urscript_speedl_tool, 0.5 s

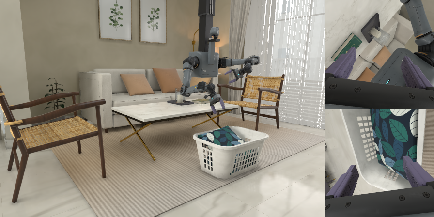R 478 354 1905, 27 83 -48, -50 55 67, 94. L 662 107 2350, -82 44 36, -51 -85 -15, 94. Base. Camera 815, 0 18 98, 100 -1 0

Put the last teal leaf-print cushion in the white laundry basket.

halt
